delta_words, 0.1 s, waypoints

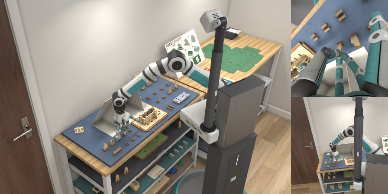R -150 1379 1595, 8 99 9, -76 0 65, 3, tips 0 -9 146, 98 -32 140, 6 8 147, -6 8 146, -100 -32 140. Base. Camera 1461, -1 58 81, 100 1 0

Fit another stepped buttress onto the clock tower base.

R right 4 up 19 close 3t500513491i493502504m492489491r509489492l501500501 B500500500
